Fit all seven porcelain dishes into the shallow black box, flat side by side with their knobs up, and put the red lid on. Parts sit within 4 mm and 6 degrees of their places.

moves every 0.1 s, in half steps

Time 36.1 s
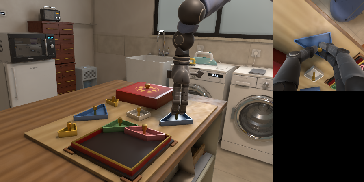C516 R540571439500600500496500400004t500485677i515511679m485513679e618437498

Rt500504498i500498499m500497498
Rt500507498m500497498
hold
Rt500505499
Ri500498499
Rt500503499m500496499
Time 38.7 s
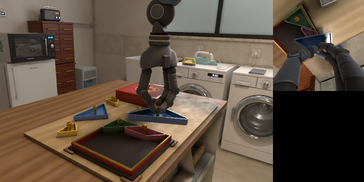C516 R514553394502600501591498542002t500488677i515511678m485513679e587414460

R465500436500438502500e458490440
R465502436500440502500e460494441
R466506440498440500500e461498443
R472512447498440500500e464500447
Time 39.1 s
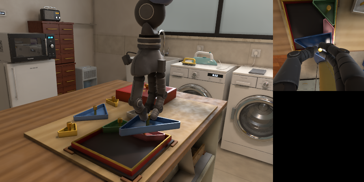C516 R507554381502600501561498579002t500488677i515511678m485513679e577411445

R478518456500440502500
R484522467500438502500
R489522478500440500500
R495520489500452500500
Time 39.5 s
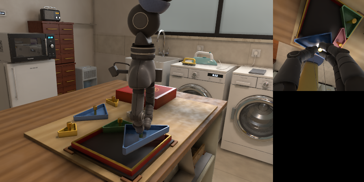C516 R503560375501600502520497598002t500488677i515511678m485513679e571411436

R499516494498468502500
R501506496500484502500
R502498498500494500500
hold
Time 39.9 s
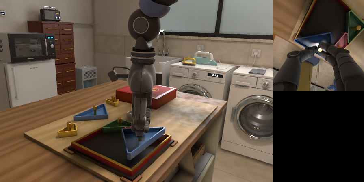C516 R503562375500600502508498600002t500488677i515511678m485513679e570411434

R502498498
hold
hold
R501498496500498502500
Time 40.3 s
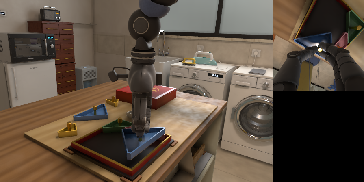C516 R503562375500600502508498600002t500488677i515511678m485513679e570412435

R503502493
R503504493
R501508496
R502512498e490506492
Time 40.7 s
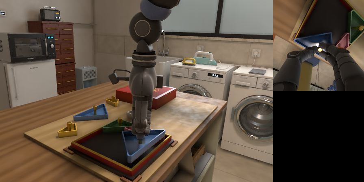C516 R503564374499600502507498600002t500488677i515511678m485513679e570412435

R502514498e490508494
R504514499
R508514500
R508510500
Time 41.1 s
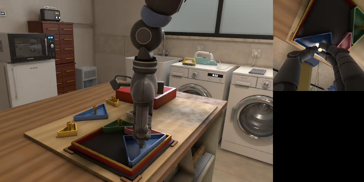C516 R504568375500600502508498600002t500488677i515511678m485513679e568414434

R508508500
R506504499
R502502498t500503499m500496499
R499500496502498500500t500501500i500499500m500499500
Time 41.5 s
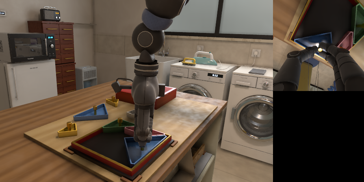C516 R505569375499600502507498600002t500488677i515511678m485513679e568415435

Rt500499500i500501500m500501500
Rt500498500i500502500m500502500
Rt500496500i500504500m500504500
Rt500495500i500505500m500505500
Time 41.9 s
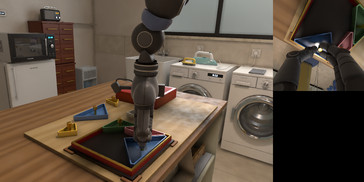C516 R505569375500600503507497600007t500485677i515513678m485516679e568415434

Rt500493500i500509500m500507500
Ri500506500m500504500
Ri500503500m500502499
Rm500500499
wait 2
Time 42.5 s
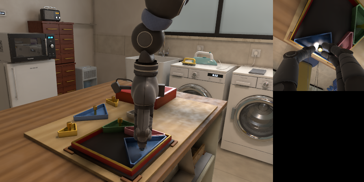C516 R505569375500600503507497600019t500479677i515520678m485520678e568415434

R502482498500506500500
R498466500500512500500
R477460509500516500500
R453466521500522500500
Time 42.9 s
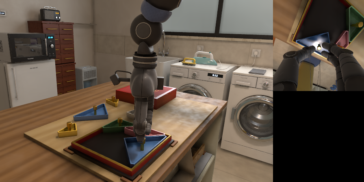C516 R504564376500600502513498599019t500479677i515520678m485520678e570413435

R425478533498524500500
R409490541498524500500e477526497
R403494544500524500500
R403494542500524502500
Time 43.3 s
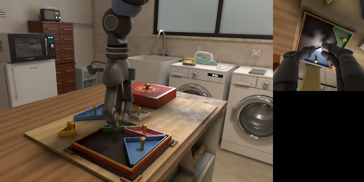C516 R484560385501600501533499594019t500479677i515520678m485520678e566417435

R403498544500524502500
R405498543500524502500e459556491
R405498542500524502500e456568493
R407500541500524502500e455562483
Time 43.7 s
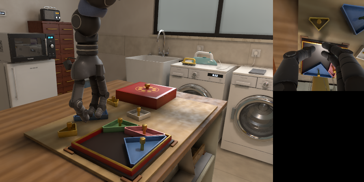C516 R465560394501600500548499588019t500479677i515520678m485520678e558428433

R418500537502524502500e459552474
R432502527503522503500e463556480
R453506519501518504500e470556494
R472506512500512502500e479544497
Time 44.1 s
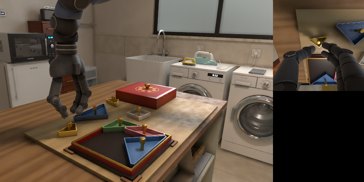C516 R447561402501600499564500577019t500479677i515520678m485520678e551439430

R487502505502506502500
R498500498502502502500
hold
R502498498
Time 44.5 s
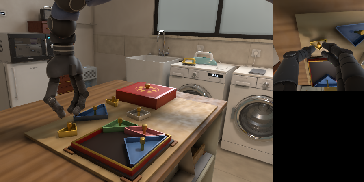C516 R445562403500600500566500575019t500479677i515520678m485520678e550441430

R500500498
R502510498
R501520496
R501528496
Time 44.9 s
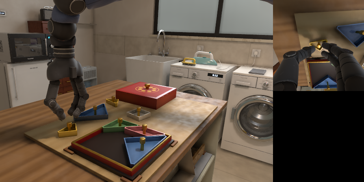C516 R445564403500600500566500575019t500479677i515520678m485520678e549443430

R501530496
R502526498
R502520498
R502510498
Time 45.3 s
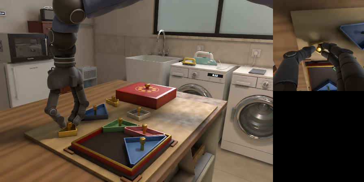C516 R445570403500600500566500575019t500479677i515520678m485520678e548447430

hold
hold
Rt500506499i500496500m500496500
Ri500495500
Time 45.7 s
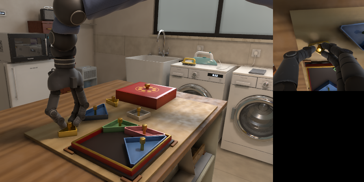C516 R445571403500600500566500575015t500481677i515518678m485519678e548447431

Rt500506500i500495500m500495500
Rt500505500i500495500m500495500
Rt500505500i500495500m500495500
Rt500505500i500495500m500495500
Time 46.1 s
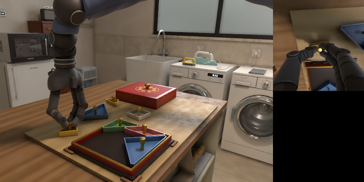C516 R445571403500600500566500575004t500487677i515512678m485514678e548447431

Rt500499500i500495500m500501500
Rt500502499i500499499m500498499
Rt500504498i500498499m500497499
Ri500499499m500496499
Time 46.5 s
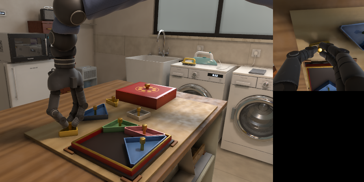C516 R445571403500600500566500575003t500487677i515511678m485514678e548447431

hold
hold
R501486496500512500500
R503476497500526500500
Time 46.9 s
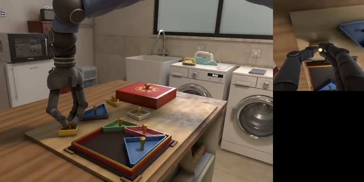C516 R445570403500600500569500573003t500487677i515511678m485514678e548447431

R510466498500540500500
R521462493500550500500
R539464489500554498500
R555470488500556498500
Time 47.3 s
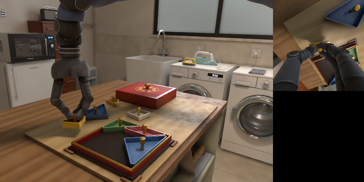C516 R451562402500600500592500539002t500487677i515511678m485514678e551445437

R568480485500556498500
R578486483500554498500
R580492482500554498500e528504553
R580494482499556496500e525506548
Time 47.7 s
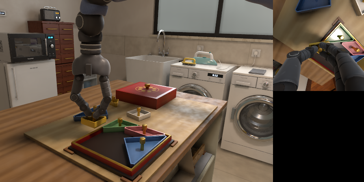C516 R468560399500600500600500497002t500487677i515511678m485514679e559444450

R580498482499556496500e527494539
R580500482500554498500e530486534
R574500484500554498500e526498535
R566500485499556496500e520514536
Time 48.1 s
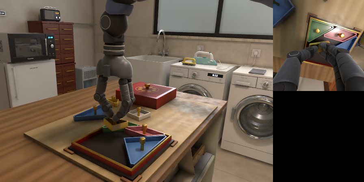C516 R485560396500600500590500456002t500487677i515511678m485514679e566442459

R555500488497556497500e515516530
R544504488497552497500e516492515
R531504491500542498500e509488504
R519504492500530498500e503504505
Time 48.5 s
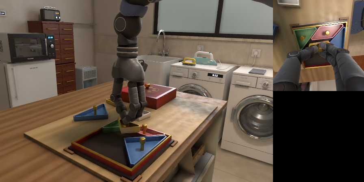C516 R493561394501600499568498427002t500487677i515511678m485514679e570441464

R509504496500516498500
hold
hold
R501496496500500500500
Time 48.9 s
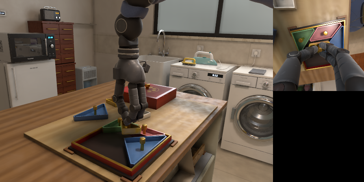C516 R494562394502600498565498424002t500487677i515511678m485514679e570441464

R501496496
hold
R500500498500496502500
R500504498501494504500
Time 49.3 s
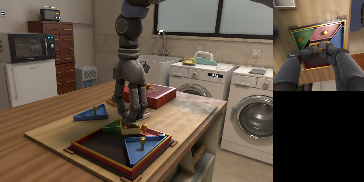C516 R494562394501600498566498425002t500487677i515511678m485514679e570441464

R502506498
R502508498
R500512498
R502514498
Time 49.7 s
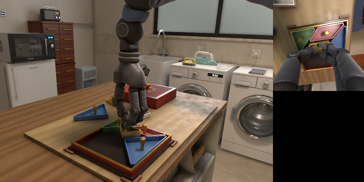C516 R494565394500600499567499426002t500487677i515511678m485514679e570443465

R505516497
R510516498
R510512498
R506506499
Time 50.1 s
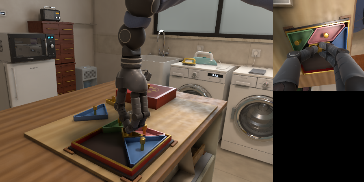C516 R495568394500600499567499426002t500487677i515511678m485514679e570445466

R503502497
R502502498t500502499m500497499
Rt500501500i500499500m500499500
Rt500499500i500501500m500501500
Rt500497500i500503500m500503500
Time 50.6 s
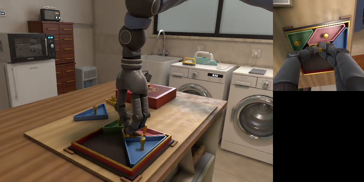C516 R495569394500600499567499426003t500487677i515511678m485514679e570446466

Rt500496500i500504500m500504500
Rt500495500i500505500m500505500
R501498496t500494500i500508500m500507500
Ri500506500m500503500
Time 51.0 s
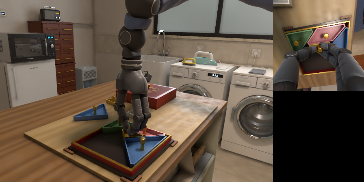C516 R495569394500600499567499426016t500481677i515517678m485520679e569446466

Ri500504500m500501500
Ri500501500
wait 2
R502482498m500499500
R498466500
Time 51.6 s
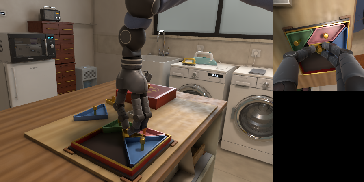C516 R495568394500600499567499426018t500479677i515520678m485520678e570445466

R489456515500498500500
R474458532e512476499
R457468557
R444480572502498500500
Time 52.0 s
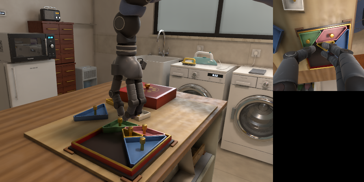C516 R490560402500600498567499426018t500479677i515520678m485519678e573440466

R440490581
R438496581
R438496581502498502500e488508490
R440498581e484504485
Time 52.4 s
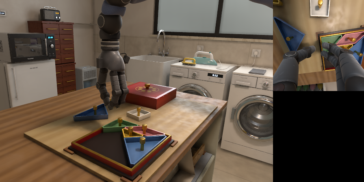C516 R476559421501600498569498427018t500479677i515520678m485519678e571441466

R440498581
R442500578
R449504567502498502500
R459508554504498501500
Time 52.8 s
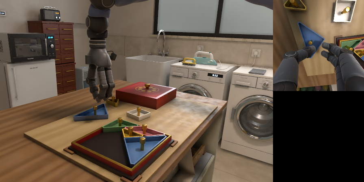C516 R464559436501600498569498427018t500479677i515520678m485519678e567444462

R473512537
R486512520
R493506508
hold
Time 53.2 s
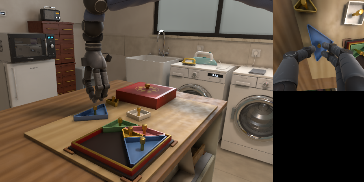C516 R459562444501600500569499428018t500479677i515520678m485519678e565447461

hold
hold
R501508496
R501520494
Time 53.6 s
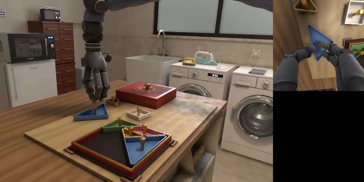C516 R459562444500600500569500428018t500479677i515520678m485519678e564447461

R501528496
R501532496
R501528496
R502518498
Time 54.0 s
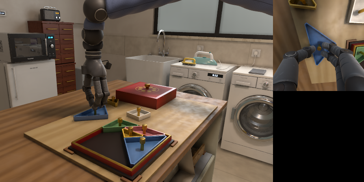C516 R459570444500600500569500428018t500479677i515520678m485519678e563452462

R502508498
hold
hold
Rt500505500i500495500m500494500
hold
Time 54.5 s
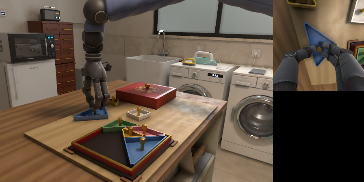C516 R459571444500600500569500428017t500480677i515519678m485519679e563453462

Rt500505500i500495500m500494500
Rt500505500i500495500m500494500
Rt500505500i500495500m500494500
Rt500501500i500495500m500494500
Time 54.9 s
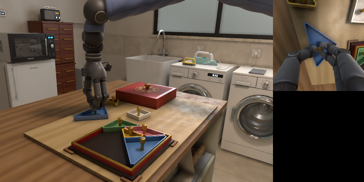C516 R459571444500600500569500428004t500485677i515513678m485512679e563453462

Ri500495500m500499499
Rt500504498i500498499m500496498
Rt500506498
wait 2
Ri500498499
hold
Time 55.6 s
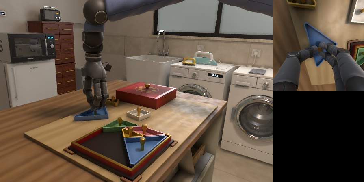C516 R459571444500600500569500428002t500487677i515512678m485510679e563453462

hold
R502482498500490500500
R501466496500480500500
R503450487500470500500e502464481
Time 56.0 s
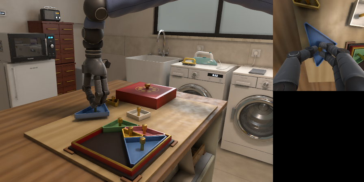C516 R459567443500600500577500436002t500487677i515512678m485510679e564450461

R508440474500460500500e503452475
R516440451500456500500
R523450427500458498500m500496498
R526466412500458498500
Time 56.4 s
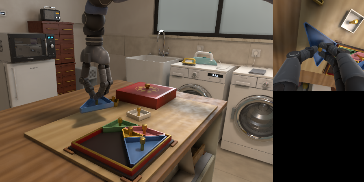C516 R463556431501600500593499464002t500487677i515512678m485510678e566438457

R528478406500456498500
R530488403500458500500i500497499m500496499
R530494403500458500500
R529496401500456498500e488480464
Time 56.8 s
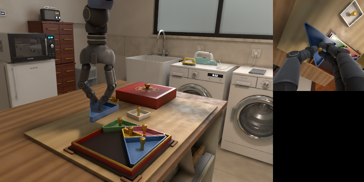C516 R469554410501600501600500497002t500487677i515512678m485510679e566432451

R529496401500458498500e487480460
R529496401498458498500e487484462
R532498403498458498500
R531502407500458498500
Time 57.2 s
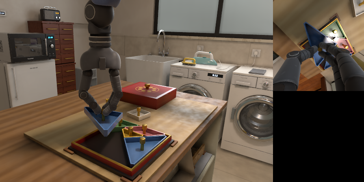C516 R475554389501600501596499529002t500487677i515512678m485510679e564426442

R528506412500458498500
R522514423500456498500
R518522443500458500500
R511524465500466500500
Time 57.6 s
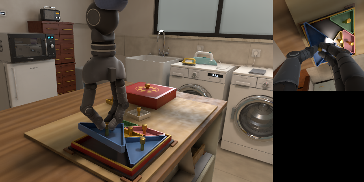C516 R480558375502600502583498556002t500487677i515512678m485510679e560424433

R504522483498476500500
R503512493
R502502498500498500500
hold
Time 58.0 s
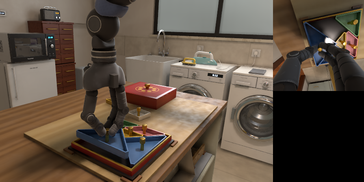C516 R480562373502600502576498565002t500487677i515512678m485510679e559426432

R502496498500500500500
hold
R501500496
R501502496500502498500
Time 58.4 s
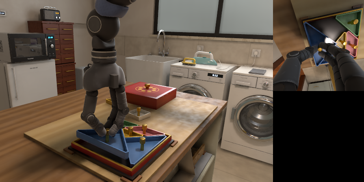C516 R480562373502600501576498565002t500487677i515512678m485510679e559426432

R501504496
R502506498
R502510498e493508497
R501514496e493510497
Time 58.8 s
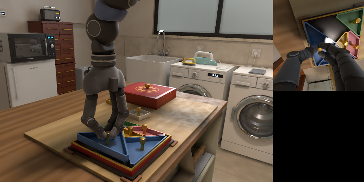C516 R480564373502600501577498564002t500487677i515512678m485510679e558427432

R505514493e491514498
R506514490500500500500e492514500
R506512489
R506510490
